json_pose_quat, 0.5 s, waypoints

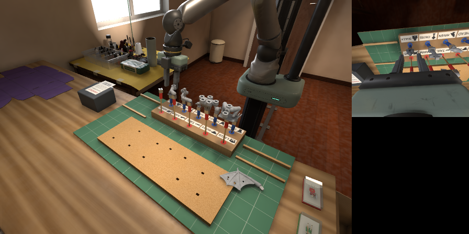R 581 -248 142, 10 0 -100, 7 100 1, 34. Base. Camera 1122 138 491, -66 -44 -61, -56 83 0
{"arm": {"position": [0.581, -0.248, 0.142], "rotation": [0.048, 0.036, 0.998, 0.001], "gripper": 0.034}, "base": [0.000, 0.000, 0.000]}

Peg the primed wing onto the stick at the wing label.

{"arm": {"position": [0.582, -0.237, 0.181], "rotation": [0.049, 0.015, 0.999, 0.001], "gripper": 0.078}}
